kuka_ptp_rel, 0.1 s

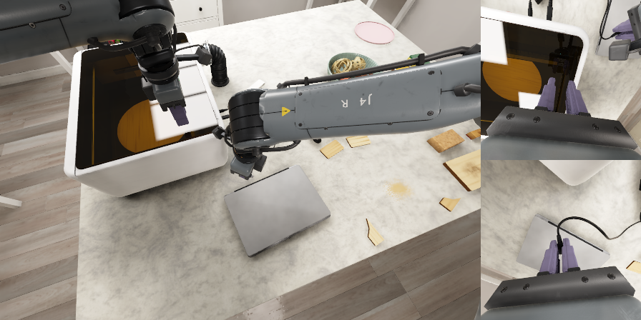R joints 123 8 -122 105 -56 25 -58, 438 -25 143, 0 0 -100, 89 -45 0, 11. L joints 133 16 -127 86 -72 42 -100, 541 140 282, 0 0 -100, -96 -29 0, 24. Torso joints 601. Base. Camera 223 -2 654, 45 -1 -89, -3 -100 0

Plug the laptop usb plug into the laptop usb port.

R: PTP_REL {A1 0.10, A2 -2.47, A3 0.12, A4 -0.93, A5 0.90, A6 0.48, A7 -5.36}
R: GRIP(0.0)
